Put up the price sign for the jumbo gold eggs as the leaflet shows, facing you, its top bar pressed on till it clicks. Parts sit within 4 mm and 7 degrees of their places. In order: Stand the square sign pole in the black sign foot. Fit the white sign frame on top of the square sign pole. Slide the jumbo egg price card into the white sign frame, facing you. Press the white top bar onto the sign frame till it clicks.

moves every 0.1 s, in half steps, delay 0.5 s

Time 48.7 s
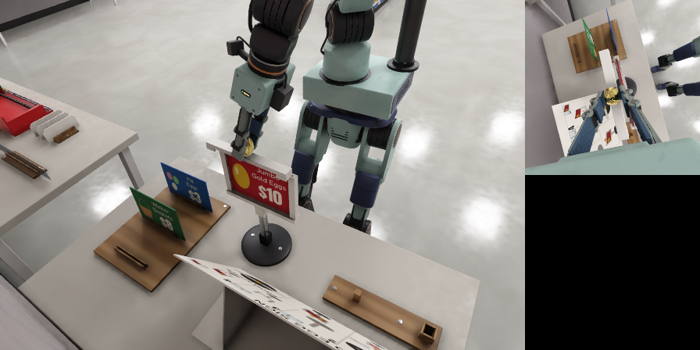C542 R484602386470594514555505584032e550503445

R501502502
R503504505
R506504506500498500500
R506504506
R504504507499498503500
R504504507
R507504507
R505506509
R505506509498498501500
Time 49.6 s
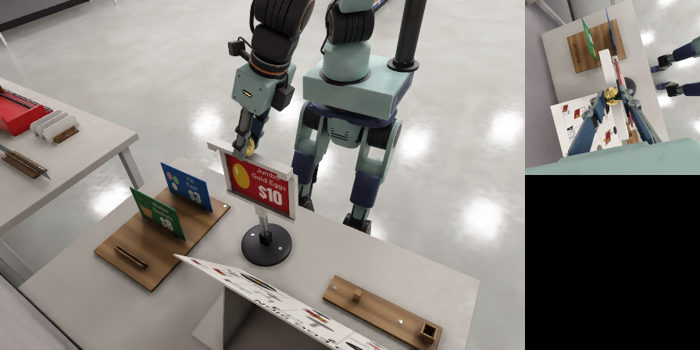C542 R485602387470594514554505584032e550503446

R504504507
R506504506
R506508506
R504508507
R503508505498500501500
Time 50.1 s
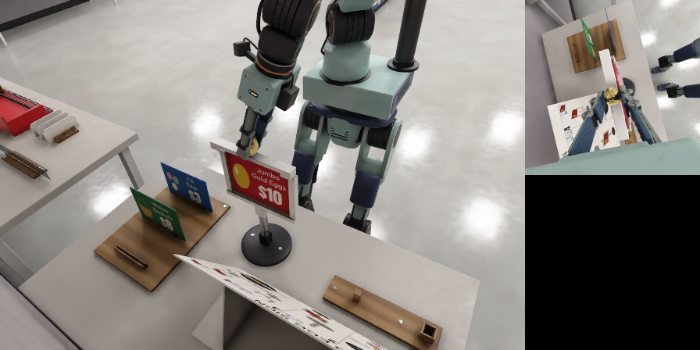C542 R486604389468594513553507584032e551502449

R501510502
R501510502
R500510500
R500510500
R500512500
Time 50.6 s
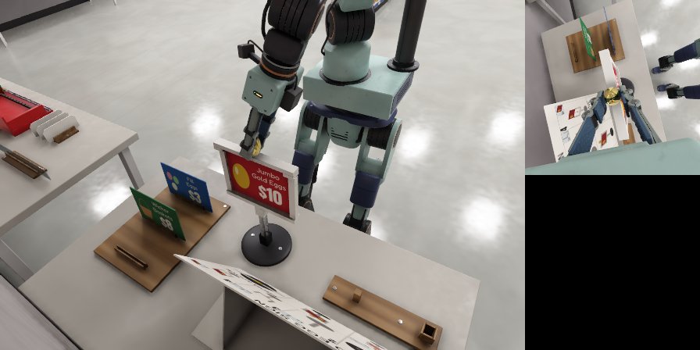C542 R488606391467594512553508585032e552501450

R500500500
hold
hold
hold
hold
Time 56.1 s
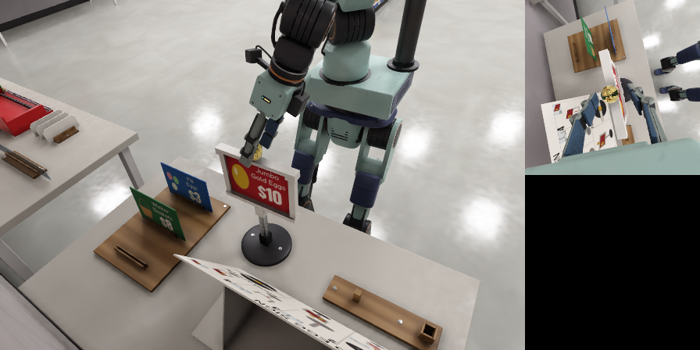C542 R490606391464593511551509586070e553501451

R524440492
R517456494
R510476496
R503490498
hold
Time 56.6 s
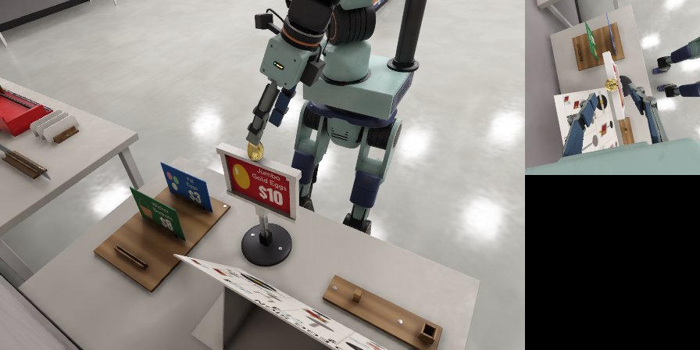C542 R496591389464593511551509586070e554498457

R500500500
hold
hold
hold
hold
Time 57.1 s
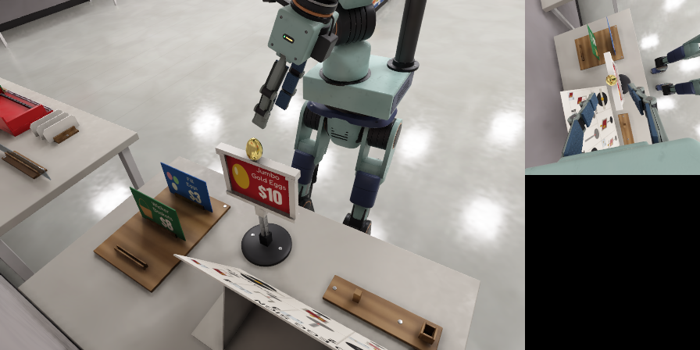C542 R499582388464593511551509586070e554497460

hold
hold
hold
hold
hold
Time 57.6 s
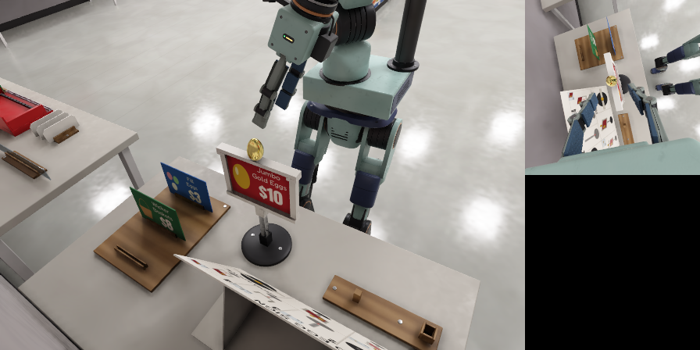C542 R499582388464593511551509586070e554497460

hold
hold
hold
hold
hold
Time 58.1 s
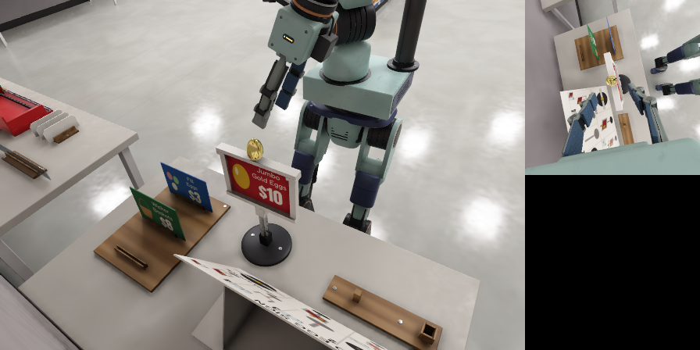C542 R499582388464593511551509586070e554497460

hold
hold
hold
hold
hold
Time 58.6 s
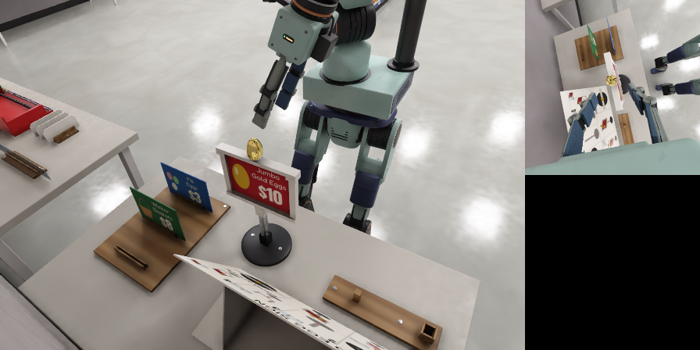C542 R499582388464593511551509586070e554497460

hold
hold
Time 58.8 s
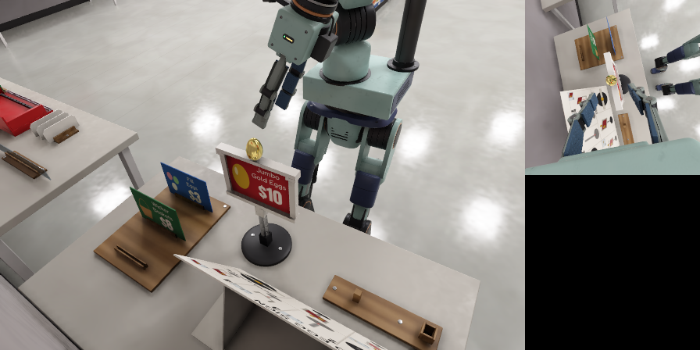C542 R499582388464593511551509586070e554497460

hold
hold
hold
hold
hold
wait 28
done
